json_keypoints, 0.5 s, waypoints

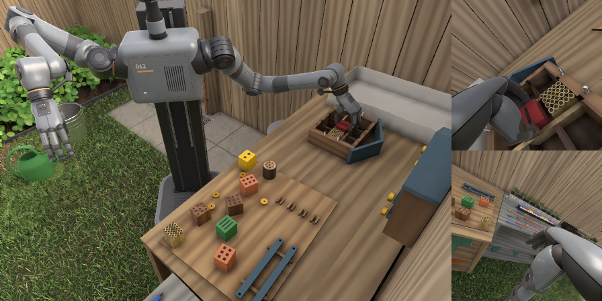R 451 -260 324, 0 1 -100, 94 34 1, 96, tips 17 -13 122, 29 106 123, 6 107 125, -18 107 121. L 153 722 77, 0 -2 -100, -72 -70 2, 40, tips 17 -17 123, 26 -74 124, 6 -74 125, -14 -43 56. Base. Camera 1196 232 946, -73 -1 -68, 3 100 -5
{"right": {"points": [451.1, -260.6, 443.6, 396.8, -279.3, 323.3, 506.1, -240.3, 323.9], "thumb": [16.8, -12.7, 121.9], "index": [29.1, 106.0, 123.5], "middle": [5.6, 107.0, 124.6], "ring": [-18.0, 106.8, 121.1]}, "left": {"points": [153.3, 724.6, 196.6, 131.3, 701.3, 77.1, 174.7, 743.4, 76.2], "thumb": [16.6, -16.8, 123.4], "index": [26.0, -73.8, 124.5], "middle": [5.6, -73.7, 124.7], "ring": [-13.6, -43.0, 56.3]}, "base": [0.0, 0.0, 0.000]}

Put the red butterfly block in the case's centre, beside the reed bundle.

{"right": {"points": [451.0, -260.7, 443.6, 396.8, -279.4, 323.3, 506.0, -240.4, 323.9]}, "left": {"points": [154.0, 725.0, 191.2, 137.2, 706.8, 71.6, 170.1, 738.8, 70.9], "thumb": [17.7, -27.8, 121.4], "index": [25.5, -68.3, 123.5], "middle": [5.6, -68.1, 123.2], "ring": [-13.5, -43.1, 56.3]}}
